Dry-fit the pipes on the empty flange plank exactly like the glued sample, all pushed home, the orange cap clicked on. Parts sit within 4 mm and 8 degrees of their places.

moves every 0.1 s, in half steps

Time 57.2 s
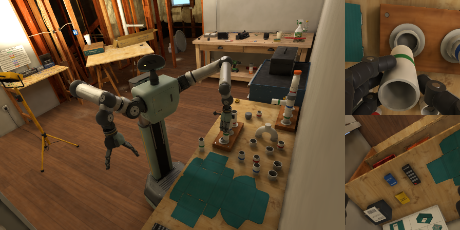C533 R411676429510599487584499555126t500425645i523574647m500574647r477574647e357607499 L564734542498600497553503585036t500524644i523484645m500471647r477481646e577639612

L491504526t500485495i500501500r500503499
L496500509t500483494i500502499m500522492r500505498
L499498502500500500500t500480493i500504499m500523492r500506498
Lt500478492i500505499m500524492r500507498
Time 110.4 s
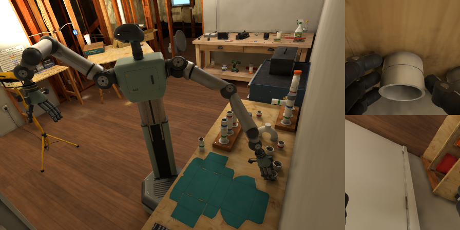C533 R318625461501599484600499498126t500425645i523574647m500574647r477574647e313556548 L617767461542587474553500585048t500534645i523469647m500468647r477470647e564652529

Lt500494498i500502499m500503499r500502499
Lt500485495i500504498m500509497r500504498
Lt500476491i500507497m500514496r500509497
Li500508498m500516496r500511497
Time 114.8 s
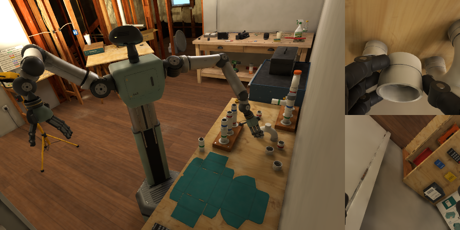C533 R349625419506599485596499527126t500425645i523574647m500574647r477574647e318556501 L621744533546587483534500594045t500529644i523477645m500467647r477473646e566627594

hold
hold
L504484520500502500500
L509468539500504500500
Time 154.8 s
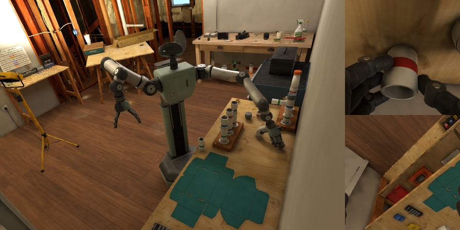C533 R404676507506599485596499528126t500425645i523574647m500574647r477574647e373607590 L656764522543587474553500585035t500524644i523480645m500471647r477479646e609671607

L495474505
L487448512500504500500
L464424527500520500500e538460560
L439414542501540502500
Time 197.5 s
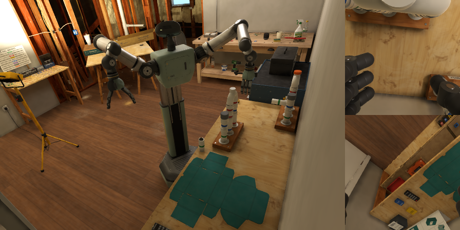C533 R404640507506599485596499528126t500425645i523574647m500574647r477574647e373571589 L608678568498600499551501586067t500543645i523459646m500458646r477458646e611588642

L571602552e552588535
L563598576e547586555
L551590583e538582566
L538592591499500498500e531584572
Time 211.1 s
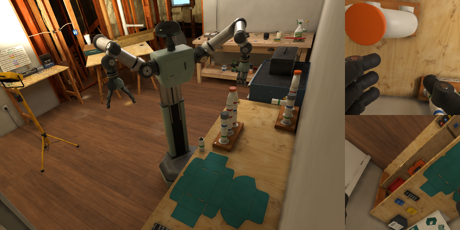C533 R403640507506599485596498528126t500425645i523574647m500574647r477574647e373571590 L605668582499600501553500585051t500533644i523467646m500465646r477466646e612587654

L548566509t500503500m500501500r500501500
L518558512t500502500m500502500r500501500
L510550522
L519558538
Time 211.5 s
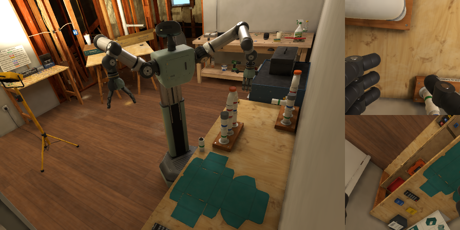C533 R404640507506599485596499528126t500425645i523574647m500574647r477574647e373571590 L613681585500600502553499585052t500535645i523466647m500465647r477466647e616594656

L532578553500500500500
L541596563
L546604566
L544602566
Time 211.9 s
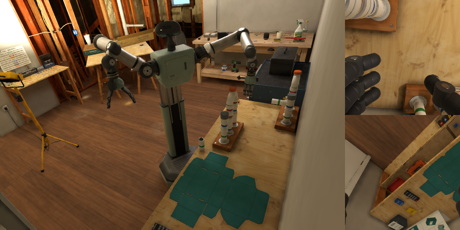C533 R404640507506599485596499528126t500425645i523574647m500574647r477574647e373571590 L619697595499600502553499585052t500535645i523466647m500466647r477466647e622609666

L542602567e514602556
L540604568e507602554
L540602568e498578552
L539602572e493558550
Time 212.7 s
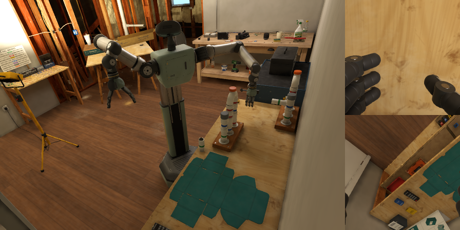C533 R404640507506599485596499528126t500425645i523574647m500574647r477574647e373571589 L635742628499600501552499585052t500535645i523466647m500466647r477466647e619637690

L495554637e455510596
L487540649e440506611
L476526642e434504602
L472520627500502500500e432498590
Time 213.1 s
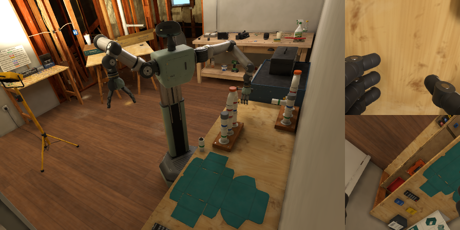C533 R404640508506599485596499528126t500425645i523574647m500574647r477574647e373571589 L633751656500600501552499585052t500535645i523466647m500466647r477466647e607639711

L471520625e429496581
L473518622e426492575
L472518620e429488564
L476516605e441486548
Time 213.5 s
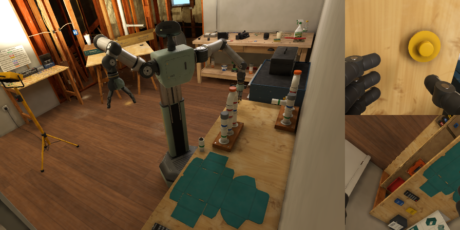C533 R404640507506599485596499528126t500425645i523574647m500574647r477574647e373571589 L627755683500600502553499585052t500535645i523466647m500466647r477466647e591637727

L483512578e459490531
L488506547e476492517
L497502518e490500507
Le497500503
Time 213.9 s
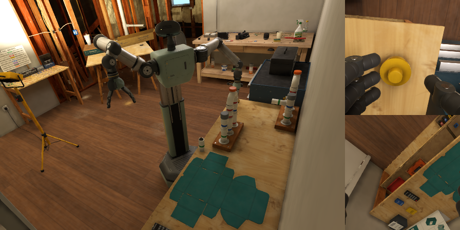C533 R404640508506599485596499528126t500425645i523574647m500574647r477574647e373571589 L624757694500600502553499585052t500535645i523466647m500466647r477466647e585635731

hold
hold
L498498501
L498500501
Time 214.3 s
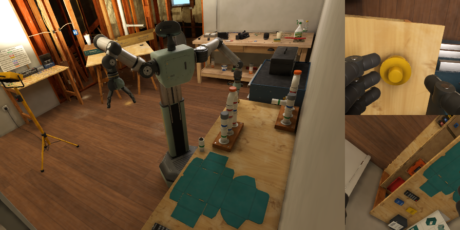C533 R404640507506599485596499528126t500425645i523574647m500574647r477574647e373571589 L624757694500600502553499585052t500535645i523466647m500466647r477466647e585635731

L498512501
L499526498
L501532498
L501528498
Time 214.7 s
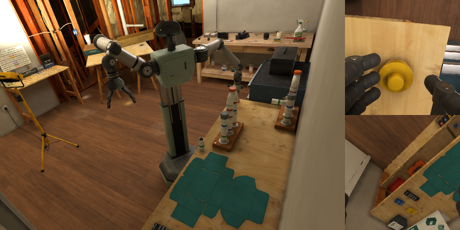C533 R404640507506599485596499528126t500425645i523574647m500574647r477574647e373571589 L624763693500600502553499585052t500535645i523466647m500466647r477466647e587637730

L499516498
hold
hold
hold
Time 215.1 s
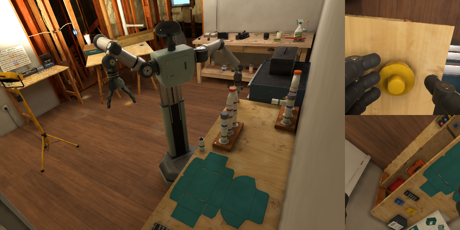C533 R404640507506599485596499528126t500425645i523574647m500574647r477574647e373571589 L624764693500600502553499585052t500535645i523466647m500466647r477466647e588638729

hold
hold
L498500499
hold
L498498501
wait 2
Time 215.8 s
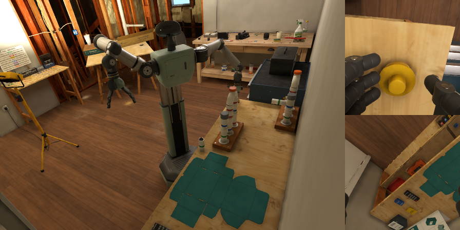C533 R404640507506599485596499528126t500425645i523574647m500574647r477574647e373571589 L624764693500600502553499585052t500535645i523466647m500466647r477466647e588638729

L498502494
L501506489t500499500i500502500m500502500r500502500
L502504491t500495500i500505500m500505500r500505500
Li500505500m500505500
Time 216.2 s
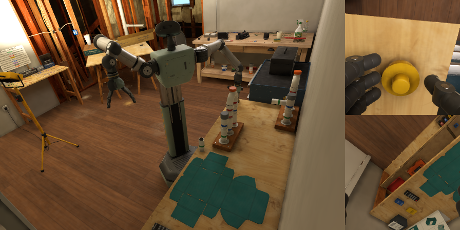C533 R404640507506599485596499528126t500425645i523574647m500574647r477574647e373571589 L624765692500600502553499585051t500535645i523467647m500467647r477467647e590639728

Li500505500m500505500r500505500
Lt500495500i500505500m500505500r500505500
Lt500495500i500505500m500505500r500505500
Li500505500m500505500r500505500
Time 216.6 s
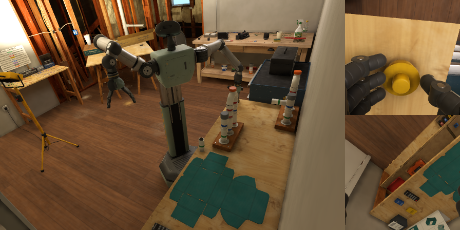C533 R404640507506599485596499528126t500425645i523574647m500574647r477574647e373571589 L624765692500600502553499585040t500530645i523473647m500472647r477473647e590639728

Lt500495500i500505500m500505500r500505500
Lt500496500i500505500m500505500r500505500
Lt500496500i500505500m500505500r500505500
Lt500496500i500505500m500505500r500505500
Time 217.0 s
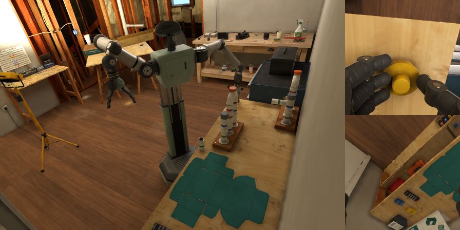C533 R404640507506599485596499528126t500425645i523574647m500574647r477574647e373571589 L624765692500600502553499585028t500525645i523479647m500479647r477479647e590639728

Lt500496500i500505500m500505500r500505500
Lt500496500i500505500m500505500r500505500
Lt500496500i500505500m500505500r500505500
Lt500496500i500505500m500505500r500505500
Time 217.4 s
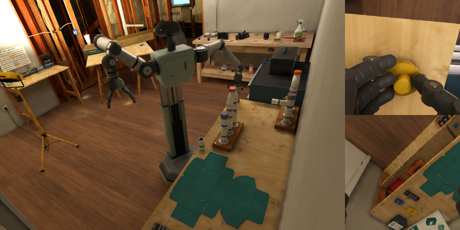C533 R404640507506599485596499528126t500425645i523574647m500574647r477574647e373571589 L624765692500600502553499585019t500521645i523485647m500484647r477485647e590639728

Lt500496500i500505500m500505500r500505500
Lt500496500i500505500m500506500r500505500
Lt500501500i500505500m500501499r500505500
Li500505500m500500499r500505500
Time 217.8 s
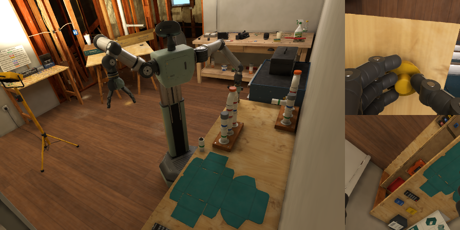C533 R404640507506599485596499528126t500425645i523574647m500574647r477574647e373571589 L624765692500600502553499585015t500519645i523490647m500487648r477490647e590639728

L498500501i500506500r500505500
Lt500497499i500501499m500503499r500501499
Lt500492498i500501499m500505499r500501499
hold
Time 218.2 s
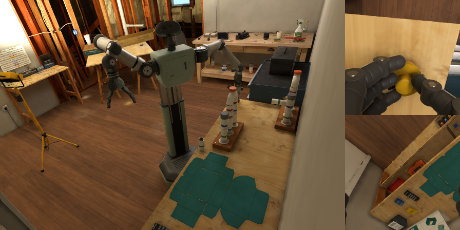C533 R404640507506599485596499528126t500425645i523574647m500574647r477574647e373571589 L624765691500600502553499585014t500519645i523494646m500487647r477492647e590639728

Lt500492498i500501499m500505499r500502499
Lt500492497i500502499m500506498r500504498
Lm500507497
Lt500492497i500502499m500508497r500505498
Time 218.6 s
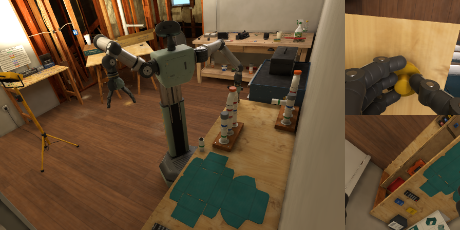C533 R404640507506599485596499528126t500425645i523574647m500574647r477574647e373571589 L624765691500600502553499585013t500517644i523495645m500487647r477492646e590639728

L500496500
L498478494e491498507
L496458480
L493454446
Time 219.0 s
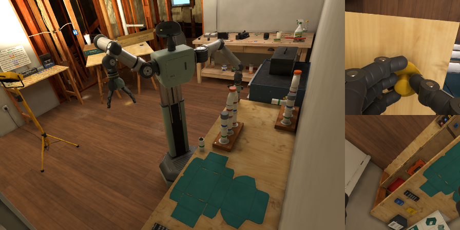C533 R404640507506599485596499528126t500425645i523574647m500574647r477574647e373571589 L624761690500600502553499585012t500517644i523496645m500487647r477492646e588638729

L493460409
L492470386e552512456
L493476375e564514440
L493480375e572508425
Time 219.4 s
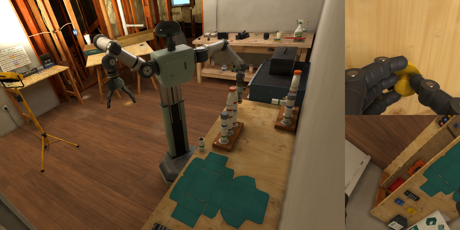C533 R404640507506599485596499528126t500425645i523574647m500574647r477574647e373571589 L623754670500600502553499585012t500517644i523496645m500487647r477492646e599639720

L492480377
L491478380
L489480389
L492486413498500501500
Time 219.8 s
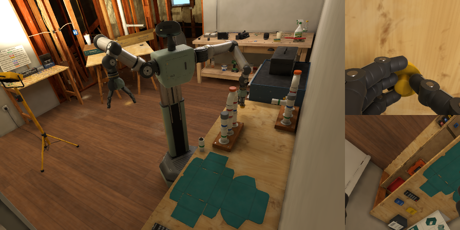C533 R404640507506599485596499528126t500425645i523574647m500574647r477574647e373571589 L622750641500600502553498585012t500517644i523496645m500487647r477492646e614638701

L496490441
L496492472
L498496494
hold
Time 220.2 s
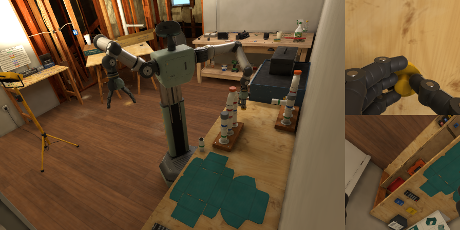C533 R404640507506599485596499528126t500425645i523574647m500574647r477574647e373571589 L621748633500600501553499585012t500517644i523496645m500487647r477492646e617638694

hold
hold
hold
L498498501 B500499501
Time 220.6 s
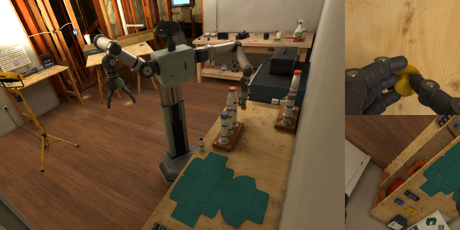C533 R404640507506599485596499528126t500425645i523574647m500574647r477574647e373571589 L621748633500600501553499585012t500517644i523496645m500487647r477492646e617638694

B501494505
B502487510
B503480515
B504474519
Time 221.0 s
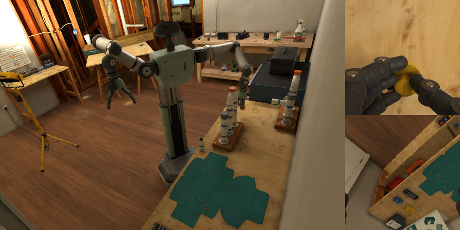C533 R405640503506599485595499530126t500425645i523574647m500574647r477574647e371571584 L618749635499600501550499586012t500517644i523496645m500487647r477492646e612638695

B506468524
Lt500493498m500509497r500503499 B507462529
B508456534
B509452537
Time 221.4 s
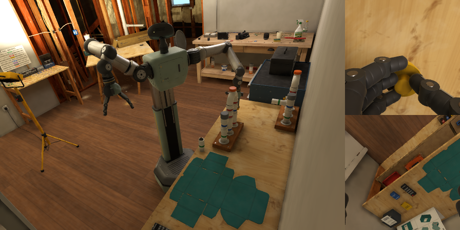C533 R403640488507599485592499538126t500425645i523574647m500574647r477574647e363571566 L605748637499600501543499590012t500517645i523496645m500487647r477492646e595638697

B510447541
B510443544
B512438548
B513435550
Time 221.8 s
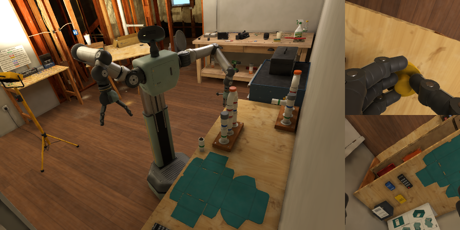C533 R405640465509599486587499550126t500425645i523574647m500574647r477574647e355571537 L586748640499600501531499595012t500517645i523496645m500487647r477492646e567638698

B513433551
B513431553
B514430554
B515429555
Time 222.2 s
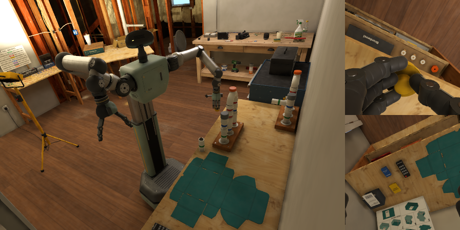C533 R411640437511599488578499563126t500425645i523574647m500574647r477574647e351571500 L561748639499600501515499599012t500517645i523496645m500487647r477492646e534638693

B514429555
B514428556
B514429555
B514431553
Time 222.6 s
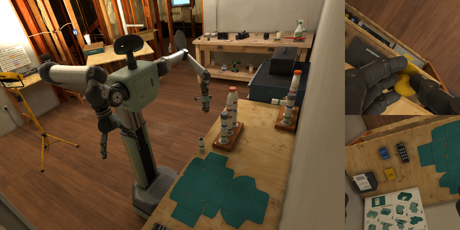C533 R422640410513599490566499575126t500425645i523574647m500574647r477574647e352571462 L537748634499600501498499600012t500517645i523496645m500487647r477492646e501638683

B513434551
B513436550
B512439547
B511443544
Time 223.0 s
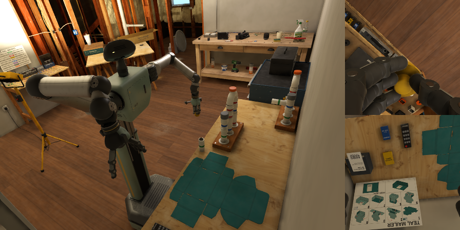C533 R436640387514599492554499584126t500425645i523574647m500574647r477574647e359571429 L516748626499600501483499599012t500517645i523496645m500487647r477492646e473638669

B509448540
B508453536
B508457533
B507463529
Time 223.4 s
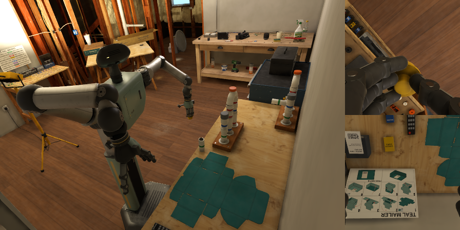C533 R448640372515599494544498590126t500425645i523574647m500574647r477574647e367571404 L501748617499600501472499596012t500517645i523496645m500487647r477492646e453638656

B505469524
B504475519
B503481514
B502487510
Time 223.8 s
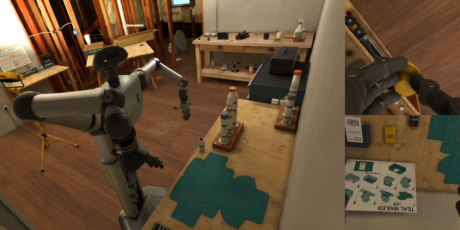C533 R456640364515599495538498592126t500425645i523574647m500574647r477574647e373571392 L493748612499600501467499594012t500517645i523496645m500487647r477492646e443638648

Lm500510496
hold
hold
hold
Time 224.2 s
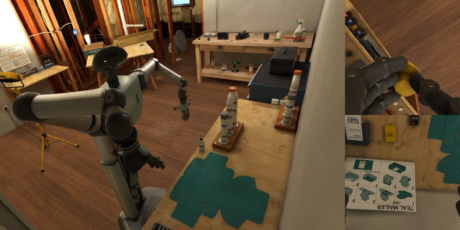C533 R457640364516599495538499593126t500425645i523574647m500574647r477574647e373571390 L492748612499600500466499594012t500517645i523496645m500487647r477492646e442638647

hold
hold
L506496498497514490500
L516496499493532481500
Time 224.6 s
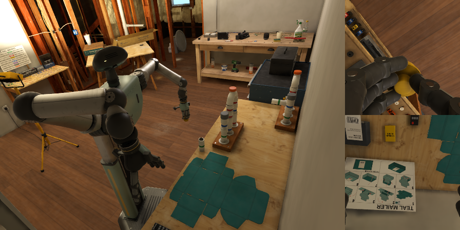C533 R457640364515599495538499593126t500425645i523574647m500574647r477574647e373571390 L493748612501600500470501595012t500517645i523496645m500487647r477492646e440638647

L527496501487552470500
L536496502483566461500
L542496502482572457500e433508507
L546496501481576456500t500491497i500501500m500511496r500504499e451506504
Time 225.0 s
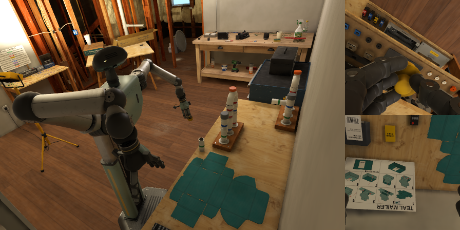C533 R457640364516599495538499593126t500425645i523574647m500574647r477574647e373571390 L500748612520597486509512599012t500517645i523496645m500487647r477492646e427638649

L546496499480576454500t500490496i500502499m500512495r500505498e486494502
L546496501480576454500t500489496
L548496501480576454500e547488497
L548496501480576454500t500491497e574490491
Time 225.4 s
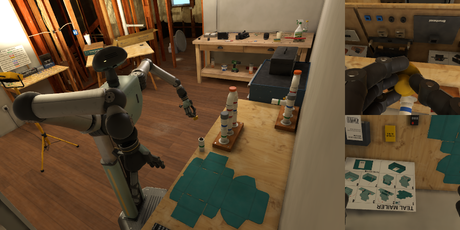C533 R457640364515599495538499593126t500425645i523574647m500574647r477574647e374571390 L512747612536581453570510571012t500517645i523498644m500488647r477493646e430637649

L544496502483576455500t500493498i500499501m500511496r500503499e589504485
L546496499481576456500m500510496
L547496497481576456500
L545496496484572452500
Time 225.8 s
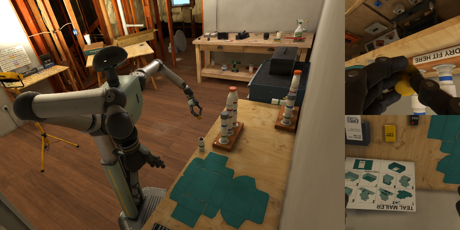C533 R457640364516599495538499593126t500425645i523574647m500574647r477574647e373571390 L523746612525562426597487522012t500517645i523497645m500488647r477493647e452640644

L544494494506552442500e549528476
L544492494526528430500t500491497m500511496e493496504
L546486495536512423500t500490496i500501499m500511495r500504498e468480518
L544490494540508420500t500489496i500502499m500512495r500505498e466490514
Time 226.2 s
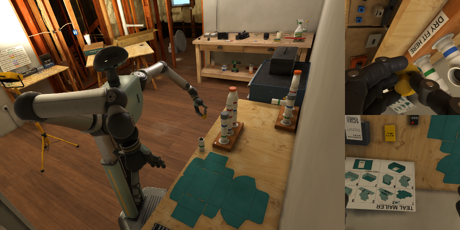C533 R457640364515599495538499593126t500425645i523574647m500574647r477574647e373571390 L533745611533561428581443490012t500517645i523497645m500488647r477493647e455642642

L544492494541508418500e480498510
L546496495540508420500
L548496494540506420500
L544500494539506418500
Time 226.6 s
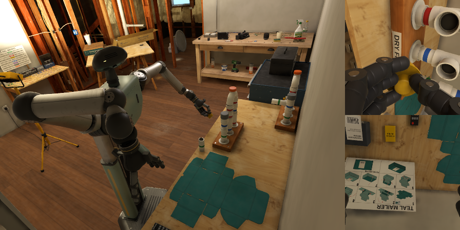C533 R457640364516599495538499593126t500425645i523574647m500574647r477574647e373571390 L543744610560554441542416466012t500517645i523498644m500488647r477493646e454644642

L541498492539508418500e537568471
L538498493537508419500e541588455
L533500493536506423500
L532500489535508426500
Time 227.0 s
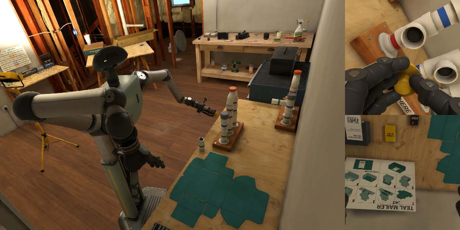C533 R457640364516599495538499593126t500425645i523574647m500574647r477574647e373571390 L553743610582527449489421440012t500517645i523499644m500488647r477493646e463661634

L532500489527506440500e502618435
L532500487518504460500e494598441
L535496490513502471500t500491497i500499501r500504499e496586437
L536496488510500476500t500493498i500498501m500510496r500503499e498588421
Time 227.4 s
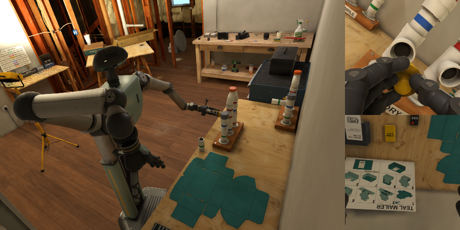C533 R457640364515599495538499593126t500425645i523574647m500574647r477574647e373571390 L562742607585503448457445428012t500517645i523498644m500488647r477493646e463683620

L537500485506498486500e503566430
L538500481t500492497i500499500e511536451
L528498488500498500500t500492497e510510476
Le504502493
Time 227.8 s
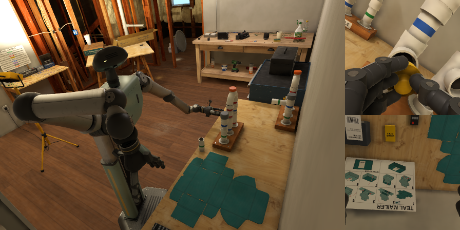C533 R457640364515599495538499593126t500425645i523574647m500574647r477574647e373571390 L570743604586499448455450426012t500517645i523497645m500488647r477493647e465692610

hold
hold
L498496501
hold
